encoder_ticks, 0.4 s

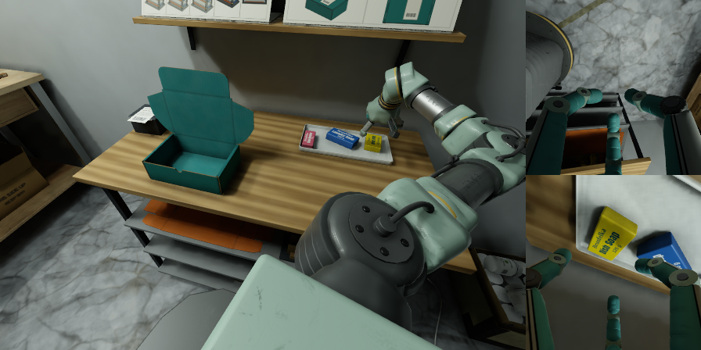R joints 102 124 -90 83 -142 86 107, 78 -869 89, 12 -53 -84, 99 14 5, 81, tips 0 -67 147, 35 20 146, -34 20 147. L joints 100 52 -82 123 -126 119 81, 436 234 150, 17 0 -98, 63 77 11, 34, tips 0 25 146, 21 -13 147, -21 -12 146. Torso joints 280. Base. Head -60 43. Camera 64 -73 501, 37 -63 -68, -86 -50 0
3211,3459,1026,2989,427,3022,3271,81,0,-67,147,35,20,146,-34,20,147,3182,2640,1113,3449,610,3401,2969,34,0,25,146,21,-13,147,-21,-12,146,280,0,0,2048,1369,2537

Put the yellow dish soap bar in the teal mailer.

3103,3287,1030,2628,604,3170,3005,81,0,-67,146,34,20,146,-34,20,147,3182,2640,1113,3449,610,3401,2969,33,0,25,146,21,-13,147,-22,-13,146,280,0,0,2048,1370,2537
